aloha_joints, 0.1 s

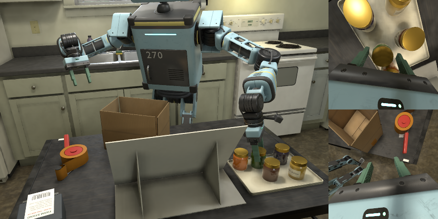R joints 47 64 -15 124 85 -88 -13, 427 -308 1023, 27 37 -89, 82 -58 1, 60. L joints 77 59 -74 76 -117 76 -80, 510 518 813, 5 23 -97, 98 -17 0, 76. Torso joints 465. Base. Camera 1418 447 1362, -87 -30 -39, -31 95 -3
[1.336, 1.035, -1.298, 1.327, -2.042, 1.322, -1.396, 0.69, 0.821, 1.123, -0.264, 2.165, 1.476, -1.530, -0.220, 0.54, 0.465, 0.000, 0.000, 0.000]

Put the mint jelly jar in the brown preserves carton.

[1.336, 1.035, -1.297, 1.327, -2.042, 1.322, -1.396, 0.33, 0.821, 1.123, -0.264, 2.165, 1.476, -1.531, -0.220, 0.54, 0.465, 0.000, 0.000, 0.000]
